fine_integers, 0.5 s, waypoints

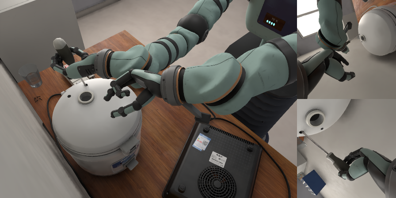R 714 -267 391, -4 -100 -6, 99 -3 -16, 23, tips 12 20 104, 19 56 105, 5 56 105. L 724 -46 427, 85 -25 -47, 28 96 0, 15, tips 13 -20 104, 13 -59 105, 5 -37 62. Camera 834 185 778, -39 -45 -80, -76 65 1
71425,-26721,39090,12043,13618,-13251,2330,1210,2040,10420,1936,5641,10490,504,5618,10471,72352,-4556,42699,2932,20416,-1778,1536,1285,-1991,10438,1259,-5895,10504,505,-3678,6249

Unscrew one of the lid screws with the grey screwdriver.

70202,-26830,38952,10364,14560,-10943,847,1690,3605,10021,1854,4905,10297,535,4920,10202,72343,-4555,42697,2939,20422,-1769,1511,1296,-1987,10440,1242,-5918,10505,499,-3675,6276
